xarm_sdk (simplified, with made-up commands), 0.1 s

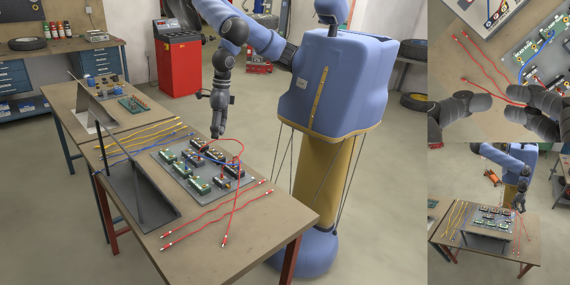R 764 49 315, 14 5 -99, -71 -69 -14, 15, tips 0 -20 158, 15 19 160, -15 18 160. Base. Camera 1337 765 830, -53 -68 -51, -79 61 1
arm.set_servo_cartesian([763.7, 48.8, 315.3, -172.1, -3.2, -46.5])
arm.set_gripper_position(86)
arm.move_thumb(0.0, -19.5, 158.4)
arm.move_index(15.2, 18.6, 159.8)
arm.move_middle(-15.2, 18.1, 160.0)
base.move(0.0, 0.0, 0.0)

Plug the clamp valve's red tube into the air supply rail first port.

arm.set_servo_cartesian([764.1, 49.6, 314.9, -172.1, -3.2, -46.5])
arm.move_thumb(0.0, -20.2, 158.8)
arm.move_index(15.2, 19.0, 160.0)
arm.move_middle(-15.2, 18.4, 159.8)
base.move(33.1, -10.2, 0.0)
